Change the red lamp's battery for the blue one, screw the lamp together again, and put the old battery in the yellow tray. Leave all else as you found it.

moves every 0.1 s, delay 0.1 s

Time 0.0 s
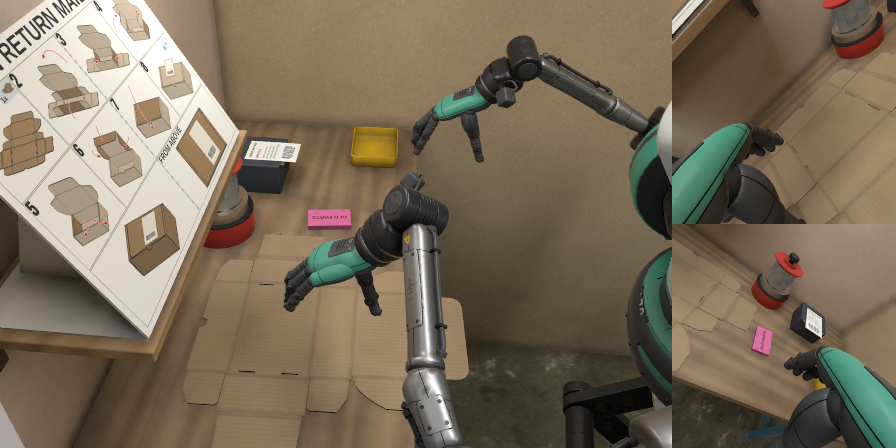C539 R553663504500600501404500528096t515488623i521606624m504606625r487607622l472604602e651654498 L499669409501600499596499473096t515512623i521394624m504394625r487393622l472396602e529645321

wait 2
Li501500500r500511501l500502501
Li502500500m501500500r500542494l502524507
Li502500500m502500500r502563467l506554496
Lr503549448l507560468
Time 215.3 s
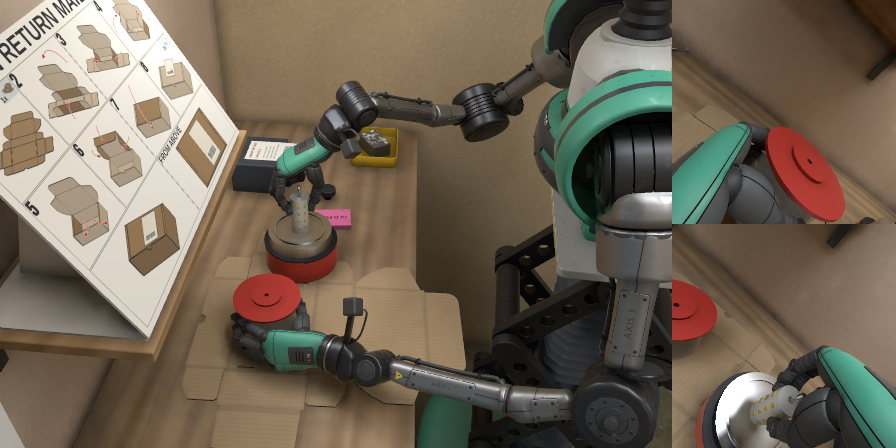C539 R482678481500600499400500494023t514526625i524564625m506564625r490543556l478542551e572657530 L471698432462521590592500539092t515507624i521397625m504404625r488403622l472404607e585667364

Lt500482502i500511502m500503500
L500499500t500481502m500505500
L500495500m500506500r500503500
L500489500i500507501
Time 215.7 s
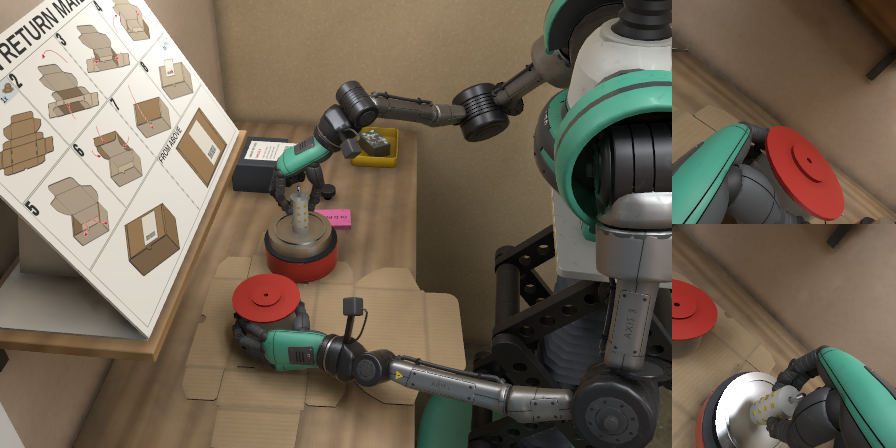C539 R482678481500600499400500494023t514526625i524564625m506564625r490543556l478542551e572657530 L471698432462521590592500539086t515503625i521402626m504403625r487404622l472405607e585668364

L500482500
L501479500r500504500
L501485501
hold
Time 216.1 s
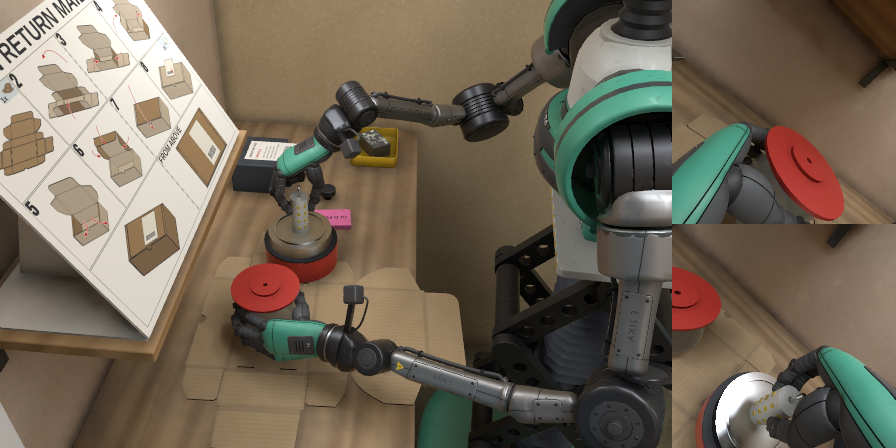C539 R482678481500600499400500494023t514526625i524564625m506564625r490543556l478542551e572657530 L472692432462521590592500539086t515503625i521403626m504403625r487405621l472405607e585666361

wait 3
Rt502513497i498490497m500497499
R500500500t501504499i499497499m500499500 L500499500
Rt500499500i500501500m500501500
R501499500t500499500i500501500m500501500
Rt500498500i500502500m500502500
R500499500t500498500i500502500m500503500
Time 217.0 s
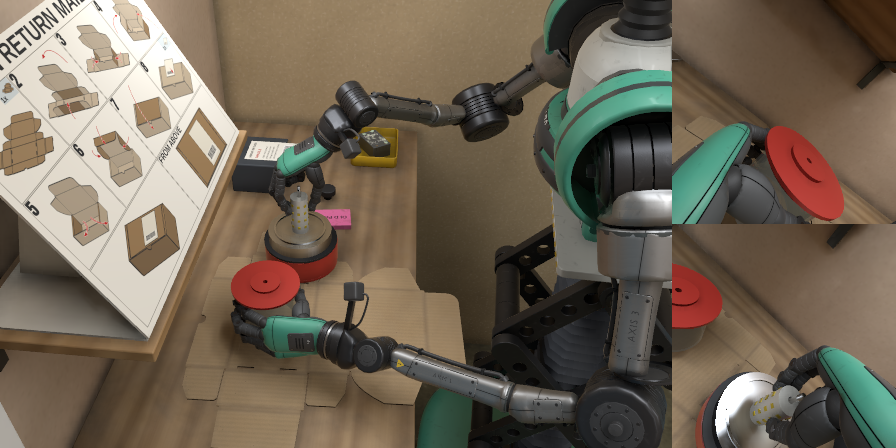C539 R482678481500600499400500494026t514524625i524565626m506565625r490543556l478542551e572657530 L471691433462521590592500539086t515504625i521403626m504403625r487405621l472405607e585665360

Rt500495500i500507500m500506500r500499501l500499501
R500496500t501491500i500511500m500511500r500497503
R500487500i500511500m500511500r500498506l501498505
R500477500r500499504l501499504
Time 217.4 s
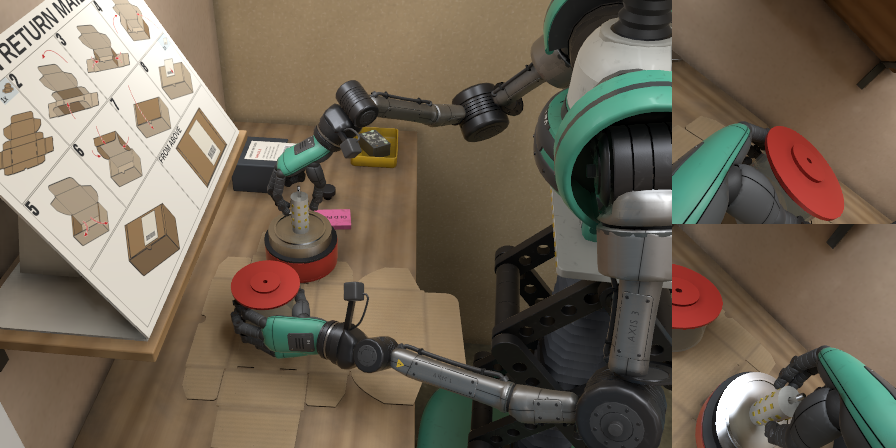C539 R482677481500600499400500494039t514519625i524573626m506572625r490541557l478541551e572657530 L471691433462521590592500539086t515504625i521403626m504403625r487405621l472405607e585665360

R500467500r500500503
R501465501r500500502l500500502
R502473507r500500502
R503486515r500500502l500500502 Lr501505501
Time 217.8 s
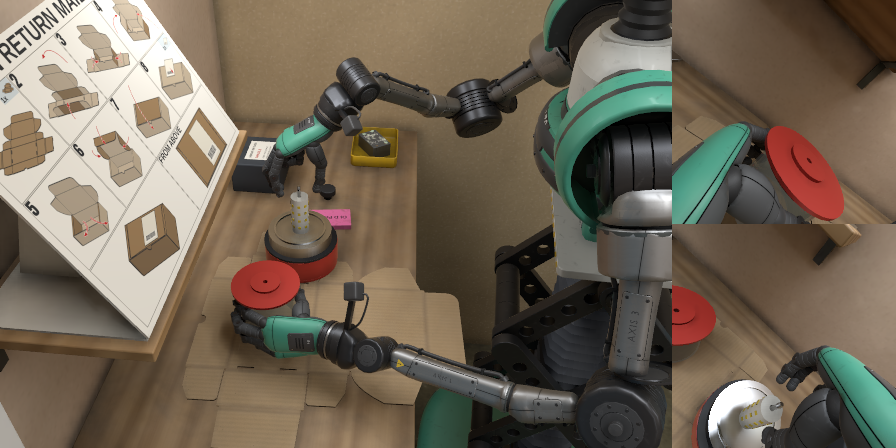C539 R482666481500600499400500494050t515514625i524579626m506579625r490540562l478540556e568654530 L471691432462521590592500539086t515504625i521403626m504403625r487405621l472405607e585665360

R506502527r500500502 L500499500
R509515538r500500502l500500502
R511524547r500500502
R512529552l501500501 Lt499483501r500503500
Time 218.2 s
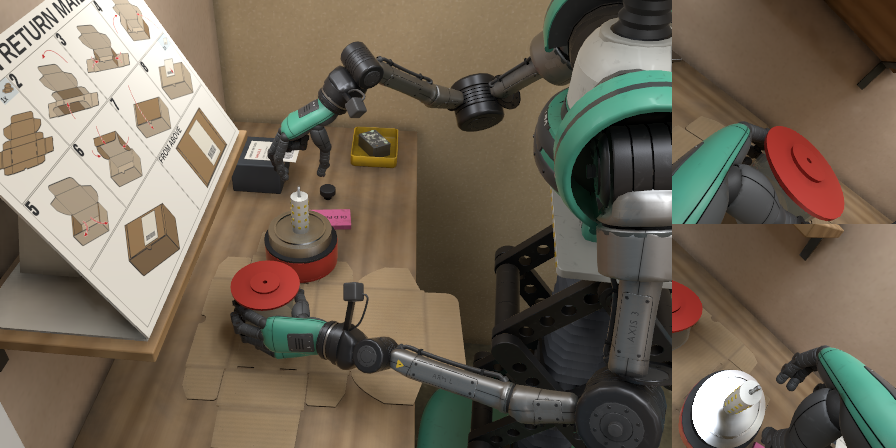C539 R484665491500600499400500494051t515514625i524579626m506579625r490540565l478540558e572654536 L471691432462521590592500539086t515504625i521403626m504403625r488405622l472405607e585665360

R512533553
R512535551l501500501
R511536549
R511537548501500500500e532493521
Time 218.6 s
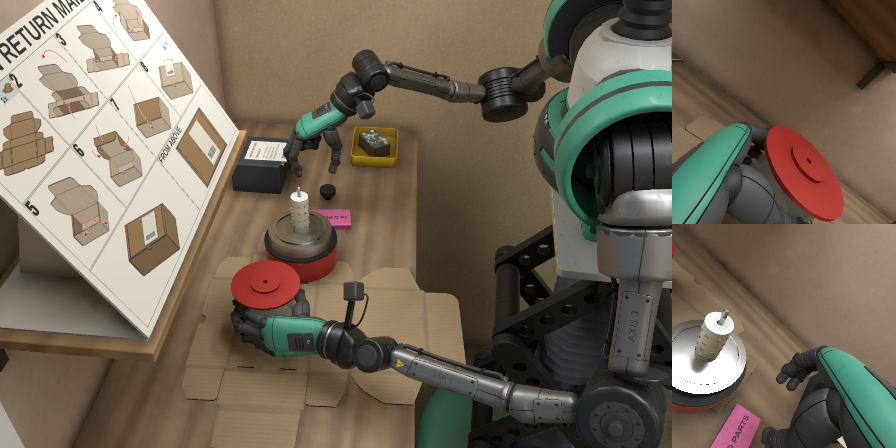C539 R490678512500600499400500494051t515514625i524579626m506579625r490540566l479540559e588656547 L471691432462521590592500539086t514503624i521403626m504403625r487404621l472405607e585665360

R509536542
R508534534
R505529521 Lt501484502r500505501
R502523510
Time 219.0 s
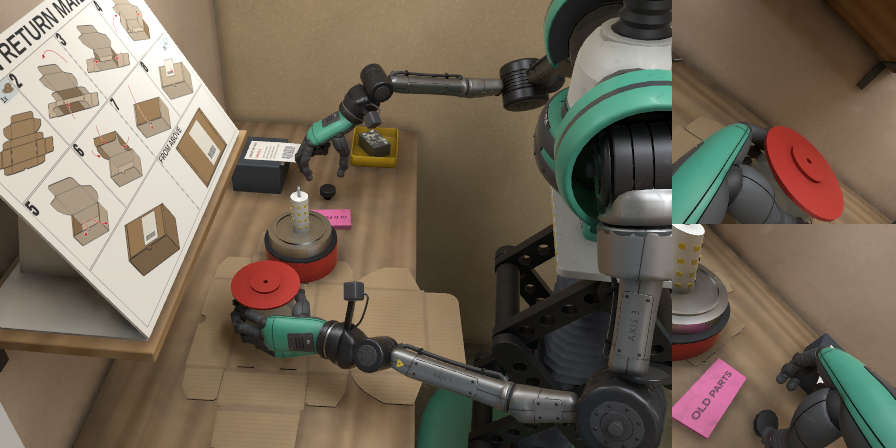C539 R494693530500600500400500494051t515514625i524579626m506579625r490540566l479539560e600653553 L471691432462521590592500539085t514503624i521403626m504403625r487404621l472405607e585665360

R500513502
R501505500 Li500506501r501503500
hold
R500499500
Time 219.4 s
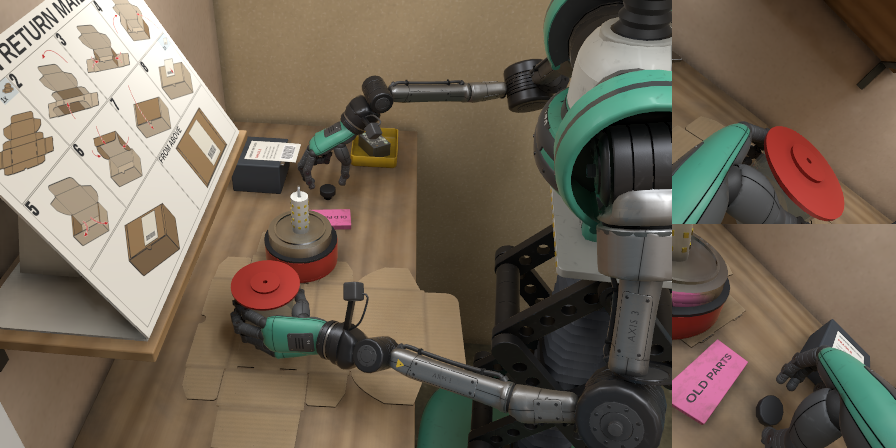C539 R495699532500600500400500494051t515514625i524579626m506579625r490540566l479539560e601654553 L471691432462521590592500539086t515504625i521403626m504403625r487405622l472405607e585665360

R500500500t500503500i500497500m500497500 L501498501
R500507500t500505500i500495500m500495500 L503489507
R500513500t500505500i500494500m500495500 L506478515t500486502i500505501
R500514500t500505500i500494500m500495500 L509466523500500501500e498497495
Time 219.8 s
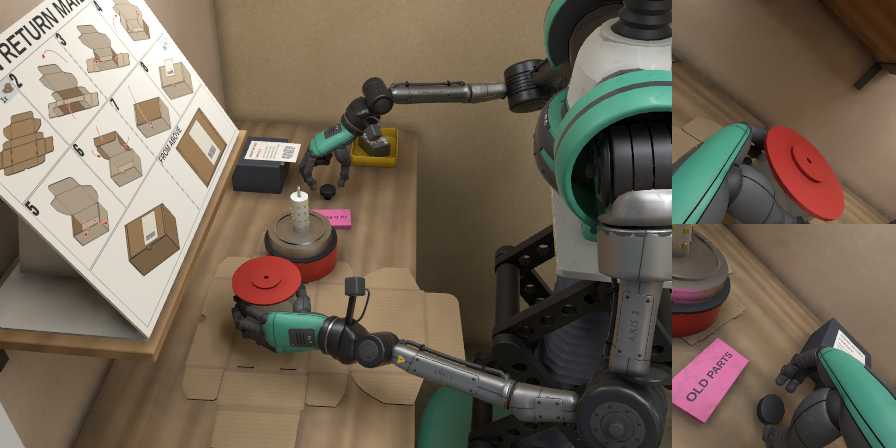C539 R495701532500600500400500494044t515517625i524576626m506575625r490540566l479539560e602654552 L472688434462521590592500539086t515504625i521403626m504403625r488404622l472405607e585665360

R501511501t500505500i500494500m500495500 L511459529
Rt500505500i500494500m500495500 L512455531r500504501
R500502500t500505500i500494500m500495500 L513456532t500486502
Rt500502500m500495500 L513456531499501501500
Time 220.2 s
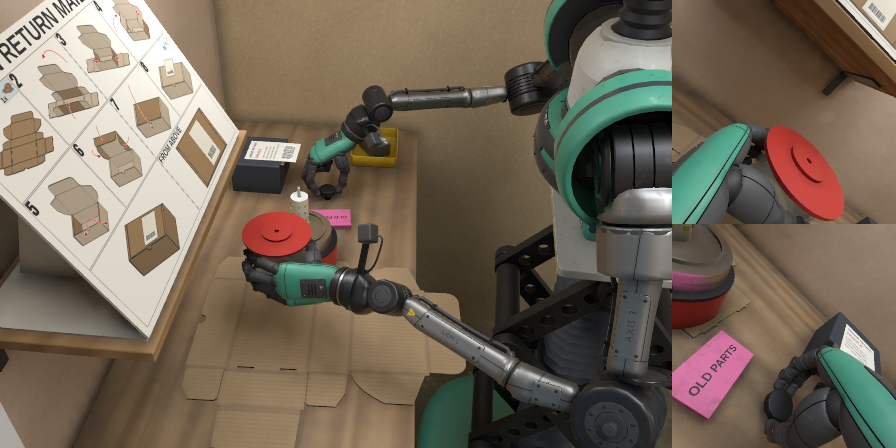C539 R495705533500600500400500494032t515522625i524569626m506569625r490540566l479539560e602655551 L477672446462521590592501539086t515504625i521403626m504403625r488404622l472405607e583664358

Rt500500499i499499500m500495500 L512457530r500502500e483502505
Rt500506499i499496499m500499499 L510463526e483502507
Rt501513497i499494498m500498498r500500498l500500498 L508471520e486503508
Rt501514497r500500497 L505483511e492501506
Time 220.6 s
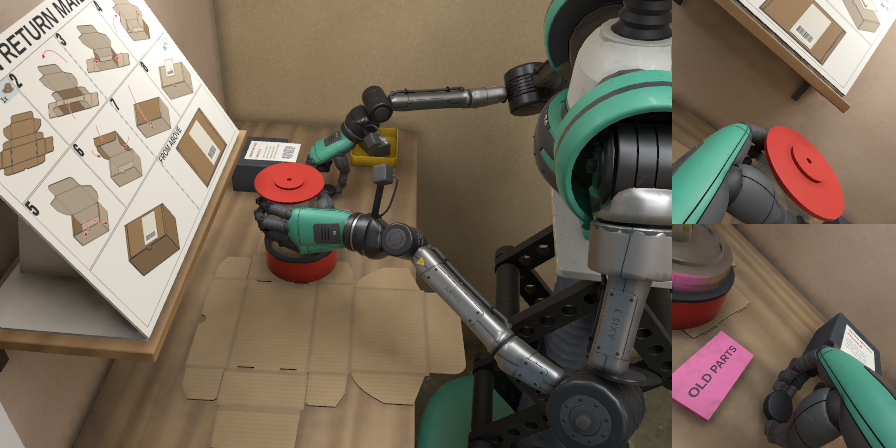C539 R494705532500600500400500494030t515522625i524567626m506567625r490540566l479539560e602655551 L482656457462522590592502539086t515504625i521403626m504403625r487404622l472405607e577665361

R501499500m500496499r500500497l500500497 L502494504e497500502
R501495500i499493499r500500497 Le499500500
R500491500i499492498r500500497l501500498 Lt500487502i500505501r500503500
R500486500m500495498r500500497l501501498
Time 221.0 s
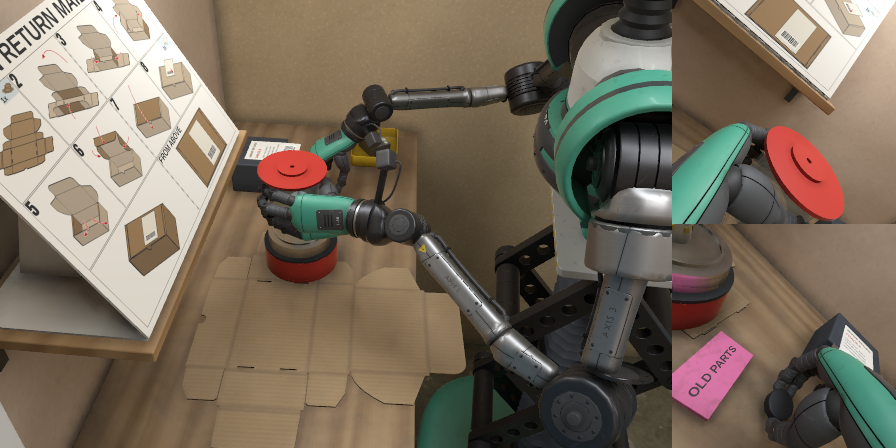C539 R495704533500600500400500494029t515524624i524567626m506568625r490540562l479540556e602655551 L482653459462521590592502538086t515504625i521403626m504403625r487404622l472405607e575666362

R500483500t501512498r500500497l501501498
R500488500m500495498l500500498
R500494500t501513497r500501497l500500498
Rl500500498
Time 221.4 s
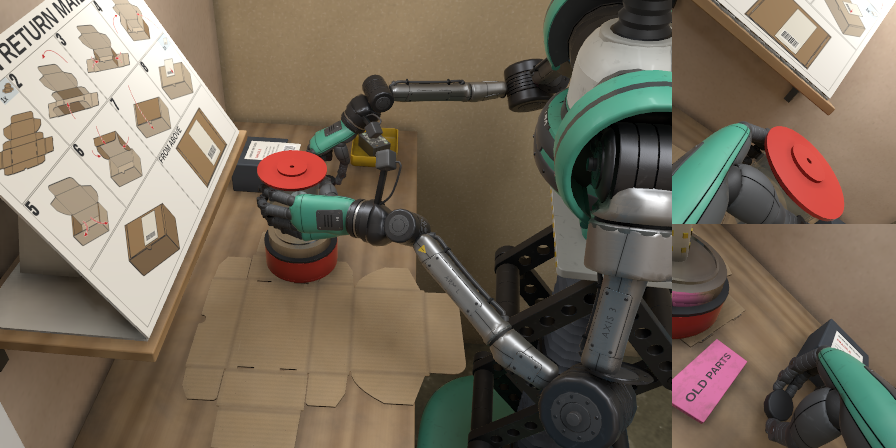C539 R495699533500600500400500494029t515523624i524567626m506567625r490540559l479540554e602654553 L482653459462521590592502538086t515504625i521402626m504403625r487404622l472405607e575666362

Rt502514497l500501498 L500499500
R500498499i498492498m500495498r499501499
R500490495500503500500t502514497
R501480490500506500500r500501499l500501499
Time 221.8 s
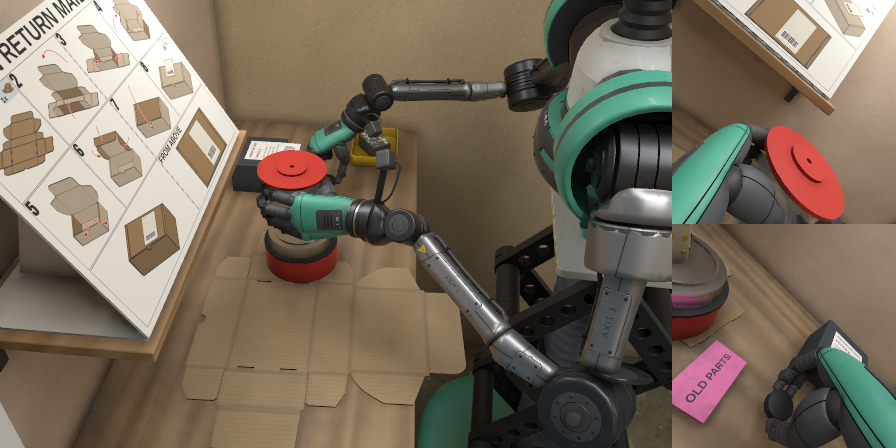C539 R495698532500600500400500494028t515524624i524567626m506567625r490541557l478541552e601654553 L482653459462521590592502538086t515504625i521402626m504403625r487404622l472405607e575666362

R502469485500510500500t501515497r500501499
R502462481500512500500i499491498r500502499
R502458479500512500500m500494499
R502457479500512499500
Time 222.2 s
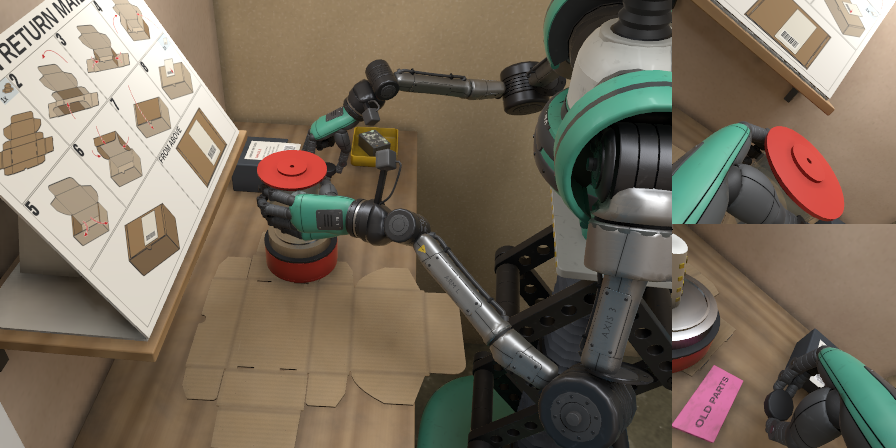C539 R495685526499600500400499509028t515524624i524567626m506567625r490543556l478542551e599655551 L482653459462521590592502538086t515504625i521402626m504403625r487404622l472405607e575666362

R501457479500512499500
R501459480500512500500
R502465483500511500500
R502473487500509500500
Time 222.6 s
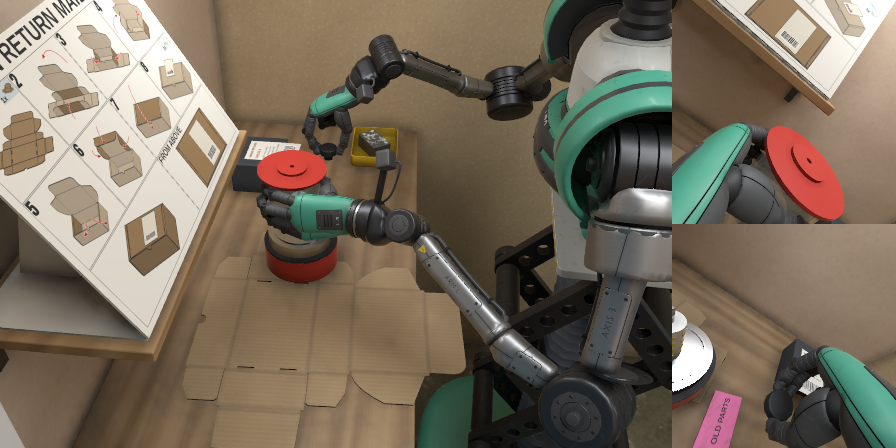C539 R496668517499600500403499526028t515524624i524567626m506567625r490543556l478542551e590656547 L482653459462521590592502538086t515504625i521402626m504403625r487404622l472405607e575666362

R501485492
R500494497
R500499500
hold
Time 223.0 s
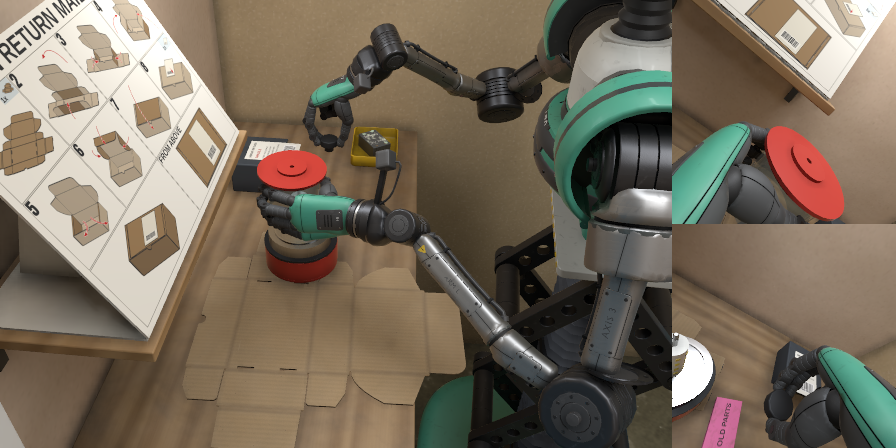C539 R496662515499600500405500532028t515524624i524567626m506567625r490543556l478542551e584655545 L482653459462521590592502538086t515504625i521402626m504403625r487404622l472405607e575666362

L501500502
L501500511
L501500523
L502499535e493511531
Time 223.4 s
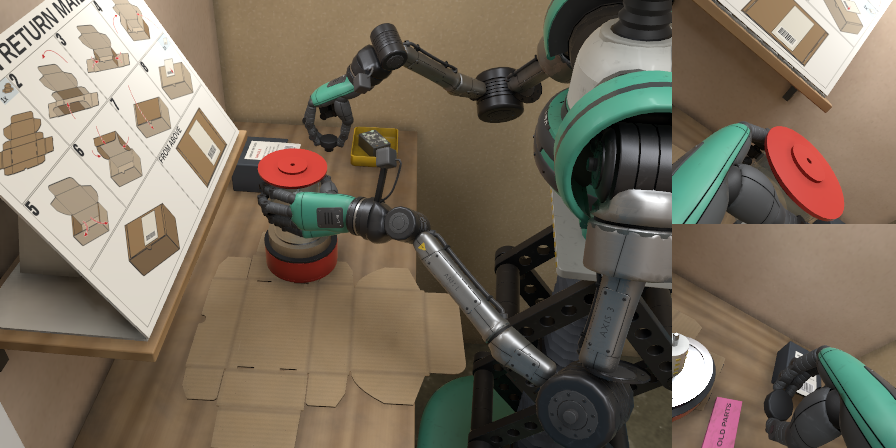C539 R496662515499600500405500531028t515524624i524567626m506567625r490543556l478542551e584655545 L483653462462521590592502538086t515504625i521402626m504403625r487404622l472405607e575666364

L502499540e492511536
L503499538e493509535
L503502530499499499500e496507528
L502510517
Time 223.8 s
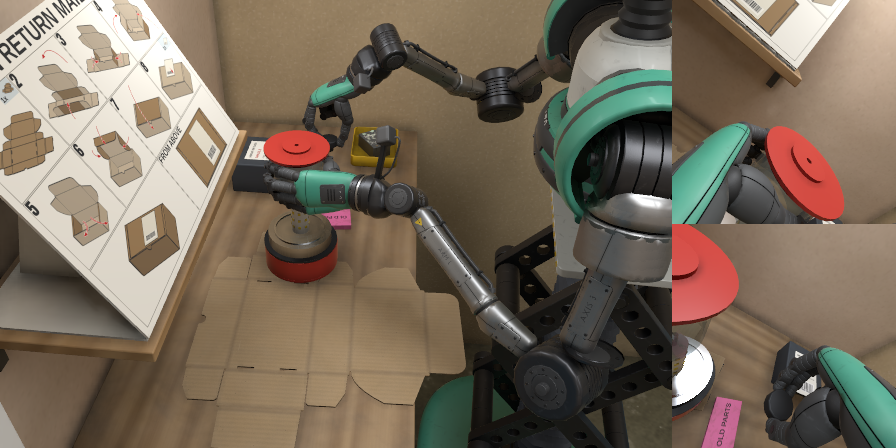C539 R496663515500600500405500531028t515524624i524567626m506567625r490543556l478542551e584655545 L484653477462521590592502538086t515504625i521402626m504403625r487404622l472405607e573671377

L501522506500500500500
L500532500
L500537499
L500535499e514502503
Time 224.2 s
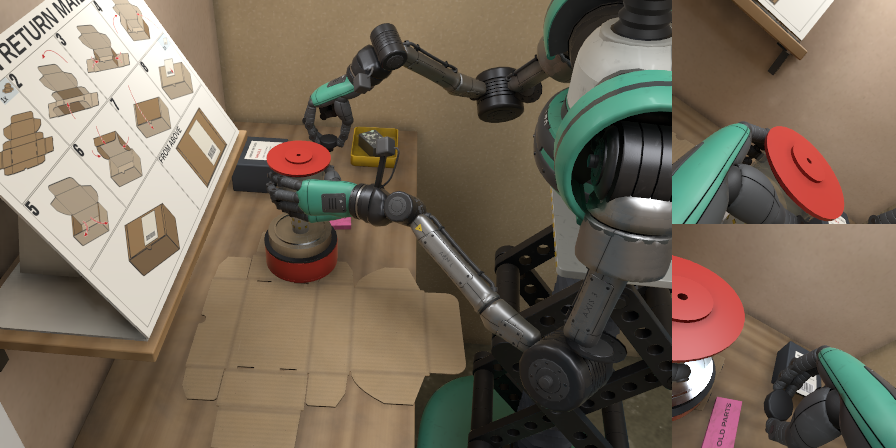C539 R496662515500600500405500531028t515524624i524567626m506567625r490543556l478542551e584655545 L484663480462522590592502539086t515504625i521402626m504403625r487404622l472405607e576673382

L501529500t500488501m500505501r501504501
L501516500
hold
L500499499i500504501r500502500
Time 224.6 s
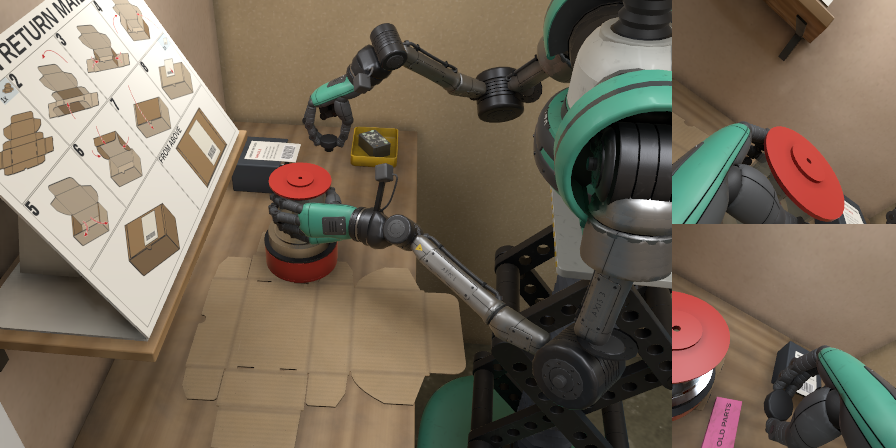C539 R496662515500600500405500531028t515524624i524567626m506567625r490543556l478542551e584655545 L484673480462522590592502539086t515504625i521403626m504403626r488405622l472405607e581673384

Rt502515496m500493497
L500500500
L498501500
L497503499
L497504499
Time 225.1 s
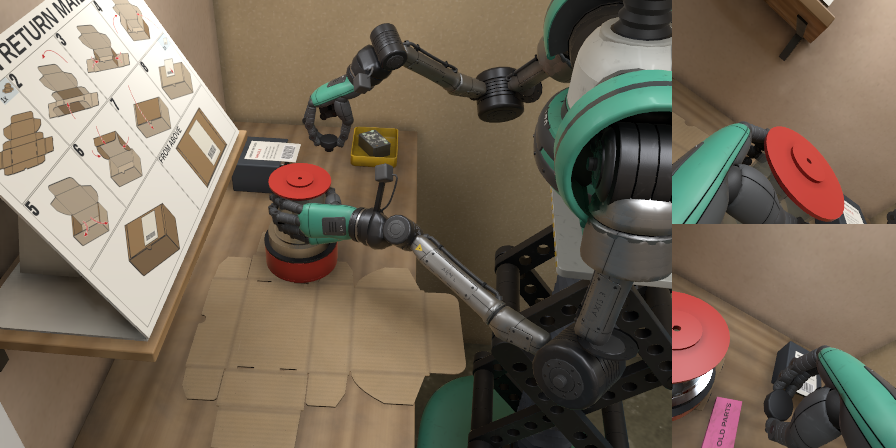C539 R496662515500600500405500531028t515524624i524567626m506567625r490543556l478542551e584655545 L484673480462522590592502539086t515504625i521402626m504403626r487404622l472405607e581673384

L499505499
L500505500
L501504500
L501504500
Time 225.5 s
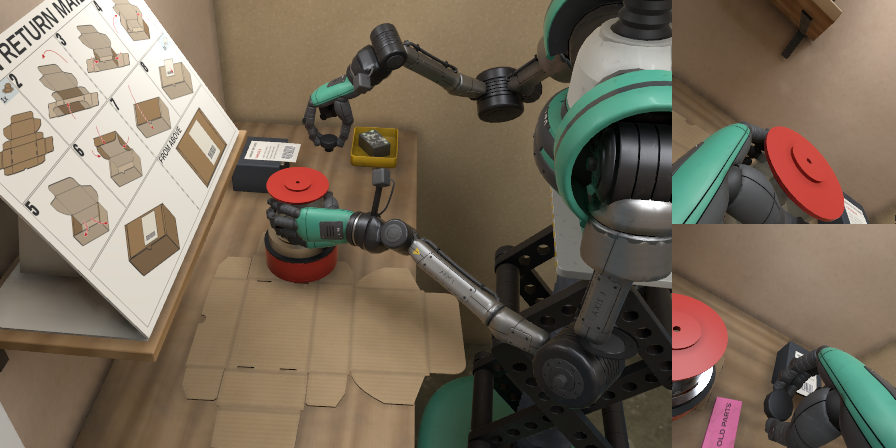C539 R496662515500600500405500531028t515524624i524567626m506567625r490543556l478542551e584655545 L483675480462522590592502539086t515504625i521402626m504403626r487404622l472405607e581673385

L500503500
L500502500
hold
hold
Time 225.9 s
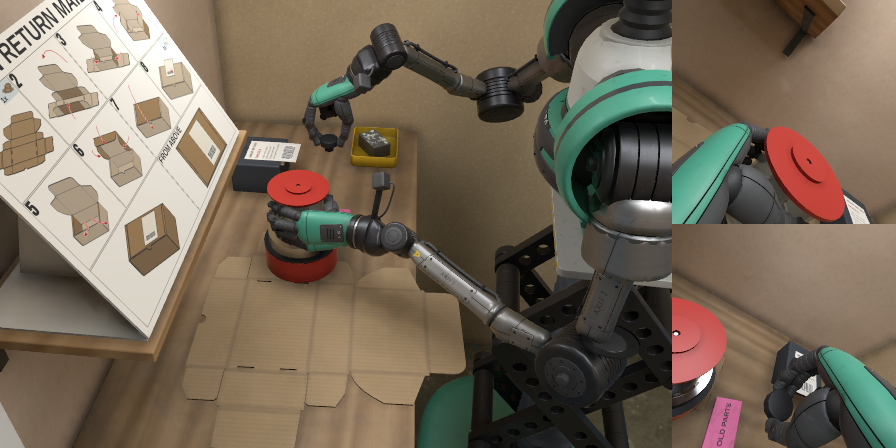C539 R496662515500600500405500531028t515524624i524567626m506567625r490543556l478542551e584655545 L483676480462522590592502539086t515504625i521402626m504403626r487404622l472405607e582674385

hold
L500506500
L500512500
L500510500
hold
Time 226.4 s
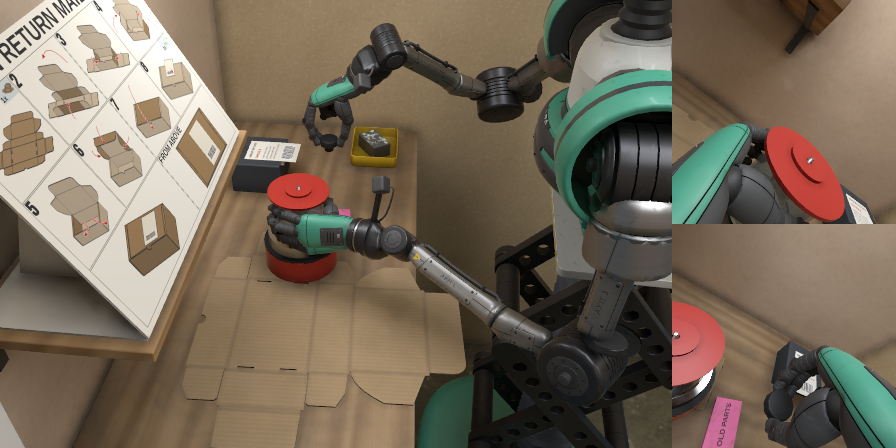C539 R496662515500600500405500531028t515524624i524567626m506567625r490543556l478542551e584655545 L483679480462522590592502539086t515504625i521402626m504403626r487404622l472405607e583674387

hold
R495496489500497499500t502518496i499490497 L501502500t498485502i500506501m500506500r500503500
R490491477500493499500 L500504500i500507501
R485485465500489500500m499493497 L500505499t498484501r500504501l500501501
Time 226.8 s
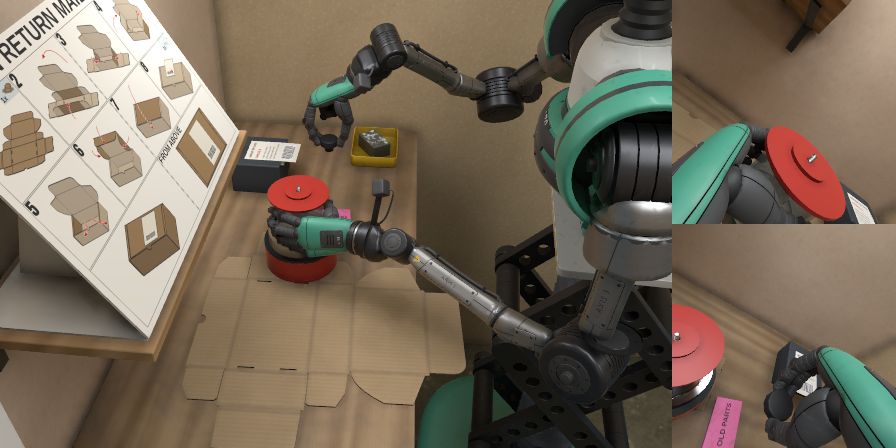C539 R495662514500600500405500530028t515524624i524567626m506567625r490543556l478542551e583655544 L483680480462522590592502539086t516504625i521402626m504403626r488405622l472405607e584674387

R483482459500487500500 L500506499t497484501
R481480456500487500500
R480481455500487500500 Lt495485501r500502500
R481486458499486500500
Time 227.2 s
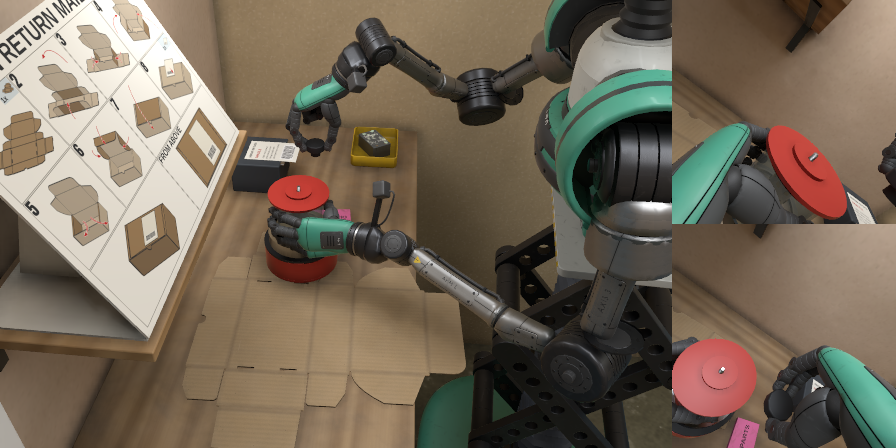C539 R488655498501600500401501514028t515524624i525566625m505566625r490543556l478542551e571652537 L483680480462521590592502539085t518503625i522403626m505404626r488405622l472406607e585674388

R484494464499487500500
R490504477499491500500
R495512489499494501500 Lt494484501r500503500
R498511498
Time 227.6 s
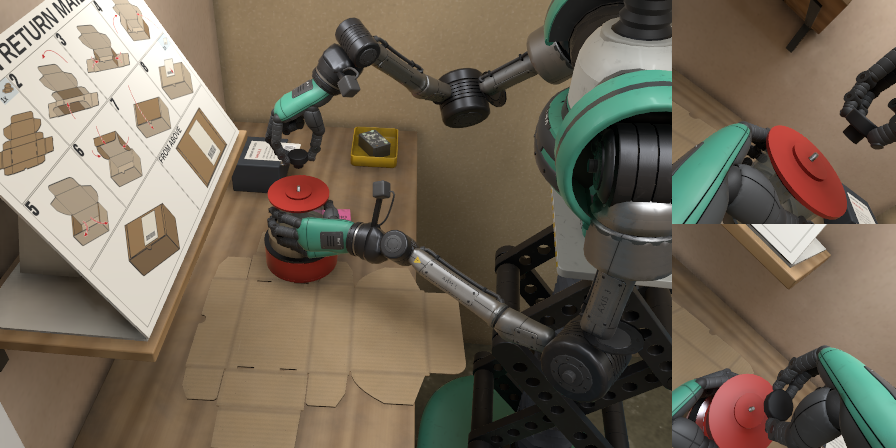C539 R482652483501600499400501496028t515524624i525566625m505566625r490543556l478542551e562649529 L483680480462521590592502539085t518504625i522403626m505404626r488405622l472406608e585674388

hold
R500500501500500500500 Lt493485501r500504501
hold
R500501500
R500508498 Lt492485501r500502500
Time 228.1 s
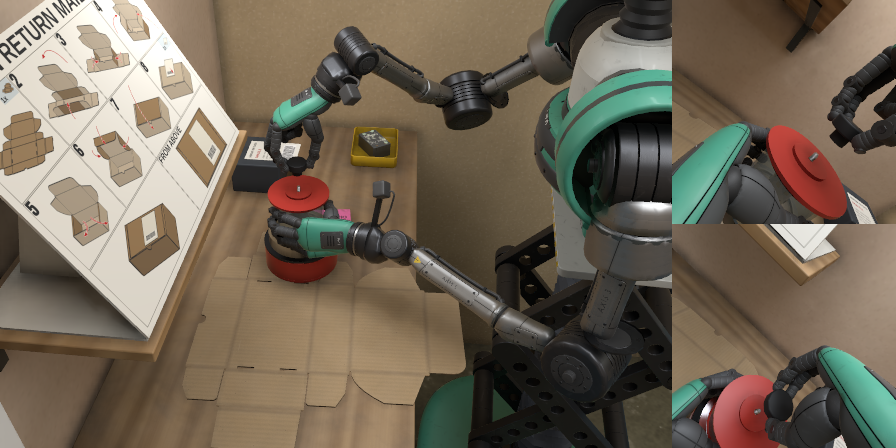C539 R481655482501600499400501493028t515524624i525566625m505566625r490543556l478542551e563650529 L483680480462521590592502539085t518503625i522403626m505404626r488405622l472406608e585674388

R501515496
R501514497
R500509499
R499505500
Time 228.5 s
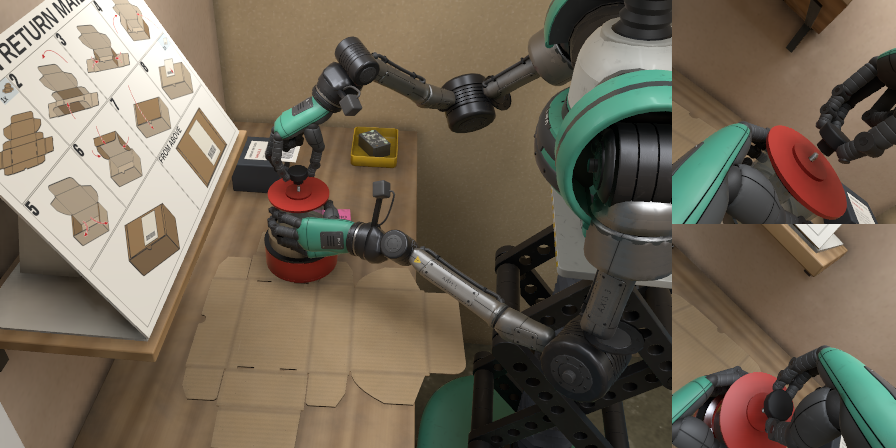C539 R482659481501600499400501494028t515524624i525566625m505566625r490543556l478542551e565652529 L483680480462521590592502539085t517503625i522403626m505403626r488405622l472406608e585674388

R499504500
R500503500
R500503500
R499502500501500500500 Lt491484501m500506500r500503500
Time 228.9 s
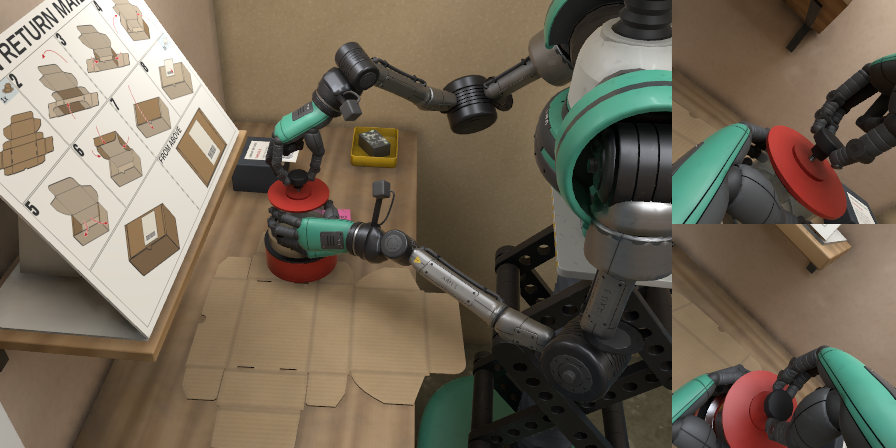C539 R482661481501600499400500494028t515524624i525566625m505566625r490543556l478542551e566653529 L483680480462521590592502539085t517503625i522403626m505403626r488405622l472406608e585674388

R499501500
hold
hold
R499502500
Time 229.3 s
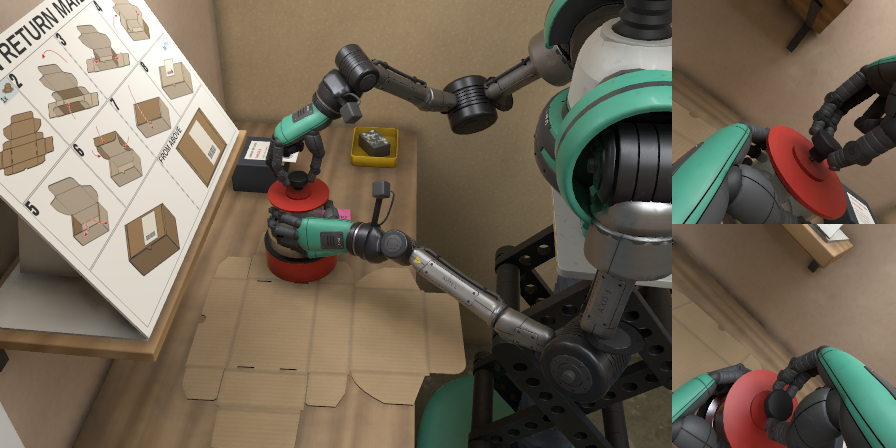C539 R482662481500600500400500494028t515524624i525566625m505566625r490543556l478542551e566653529 L483680480462521590592502539086t516503625i522403626m505403626r488405622l472406608e585674388

R499503500
R500503500
hold
hold
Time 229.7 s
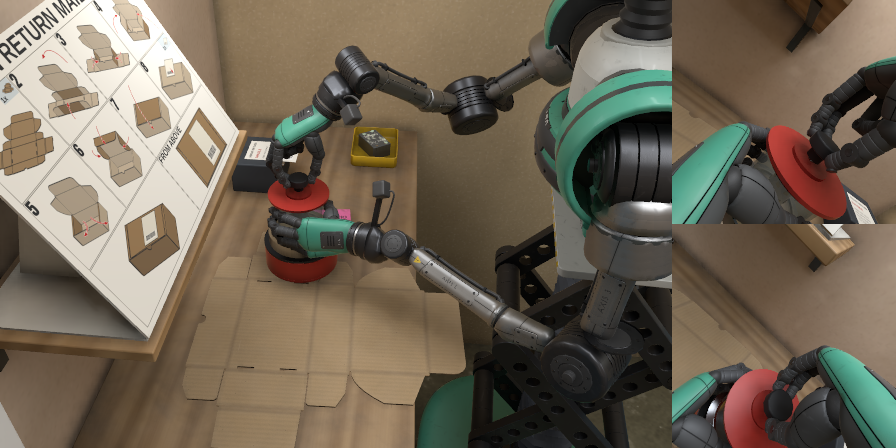C539 R482663481500600500400500494028t515524624i525566625m505566624r490543556l478542551e566653529 L483680480462521590592502539086t516503625i522403626m505403626r488405622l472406608e584674388

Rt501514497i498492498m501496499
R499500500t500505499i499497499m500498499 Lr501504501
R500501500t500499500i500501500m500501500
R501501497t500499500i500501500
R502501486500500501500t500498500i500502500m500502500 Lr500502500
R504501475t500498500i500502500m500502500
R509501479t500496500i500506500m500504500r500499501l500499501
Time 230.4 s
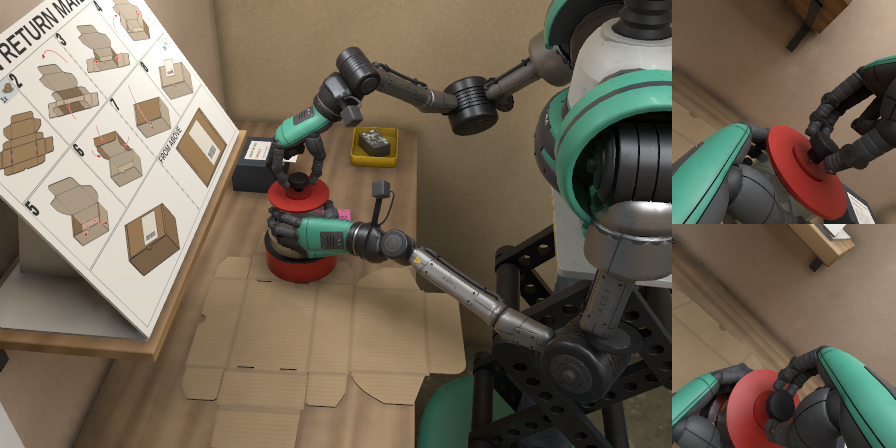C539 R482663480500600500400500494032t515522625i525568626m505570625r490543556l478542551e566653528 L483680480462521590592502539086t516504625i522403626m505403626r489405622l472406608e585674388

R512500496t500498500m500504500r500499502
R506500528i499504500m501503500r500498506l501498505e511500521
R497500549i499501500m501501500r500499504l501499503e513496530
R482501540r500499507l501499506
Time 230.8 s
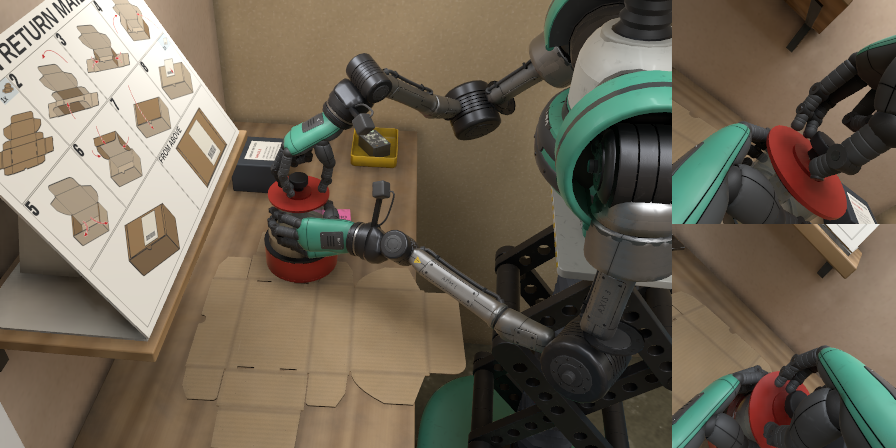C539 R486663477499600500400499493042t515519624i525574626m507578626r490542559l478541553e567654529 L483680480462521590592502539086t516504625i522403626m505404626r489405622l472406608e585674388

R475501510m499495500r500499505
R481499476m500499500r500499503l500499504 L500505500
R496499459r500500501
R515500465r500500501
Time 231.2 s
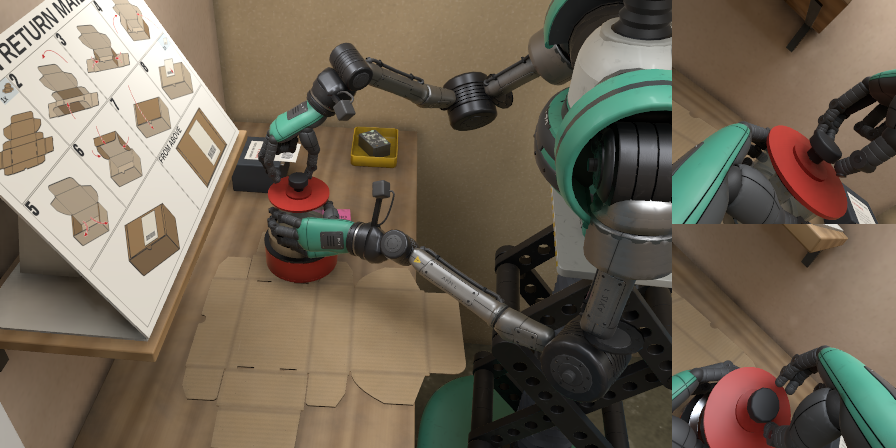C539 R479663484500600500400500494042t512517624i524575626m506574625r490540565l479539559e565652530 L483680480462521590592502539086t515503625i522403626m505403625r489404622l472406608e584674387

R525500486t508509500
R518501523t502504500
R502500547t500501500
R483501539
